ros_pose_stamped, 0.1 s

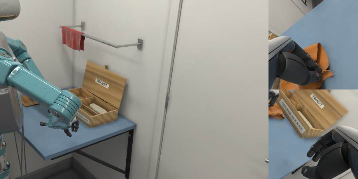R 371 -110 903, 25 23 -94, 71 62 34, 21, tips 15 28 124, 21 65 125, 4 65 125. L 363 210 817, 0 0 -100, -54 84 0, 0, tips 13 -39 125, 20 -50 125, 4 -51 125. Base. Camera -52 -1382 1675, 49 80 -36, 87 -49 9
right_pose: {position: {x: 0.3711, y: -0.1103, z: 0.9030}, orientation: {x: 0.409, y: 0.896, z: 0.158, w: 0.069}}
right_gripper: {position: 0.0215}
right_thumb: {thumb_x: 0.0151, thumb_y: 0.0284, thumb_z: 0.1240}
right_index: {index_x: 0.0209, index_y: 0.0647, index_z: 0.1254}
right_middle: {middle_x: 0.0041, middle_y: 0.0650, middle_z: 0.1248}
left_pose: {position: {x: 0.3628, y: 0.2103, z: 0.8173}, orientation: {x: -0.284, y: 0.959, z: 0.002, w: 0.001}}
left_gripper: {position: 0.0000}
left_thumb: {thumb_x: 0.0130, thumb_y: -0.0388, thumb_z: 0.1250}
left_index: {index_x: 0.0197, index_y: -0.0499, index_z: 0.1254}
left_middle: {middle_x: 0.0043, middle_y: -0.0506, middle_z: 0.1249}
base: {forward: 0.0000, left: 0.0000, turn_left: 0.000}

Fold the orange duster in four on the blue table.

right_pose: {position: {x: 0.3715, y: -0.1103, z: 0.9028}, orientation: {x: 0.409, y: 0.896, z: 0.158, w: 0.069}}
right_gripper: {position: 0.0216}
right_thumb: {thumb_x: 0.0148, thumb_y: 0.0280, thumb_z: 0.1243}
right_index: {index_x: 0.0210, index_y: 0.0646, index_z: 0.1254}
left_pose: {position: {x: 0.3627, y: 0.2109, z: 0.8150}, orientation: {x: -0.284, y: 0.959, z: 0.002, w: 0.000}}
left_thumb: {thumb_x: 0.0208, thumb_y: -0.0800, thumb_z: 0.1031}
left_index: {index_x: 0.0181, index_y: -0.0256, index_z: 0.1112}
left_middle: {middle_x: 0.0050, middle_y: -0.0386, middle_z: 0.1181}
base: {forward: 0.0000, left: 0.0000, turn_left: -0.001}
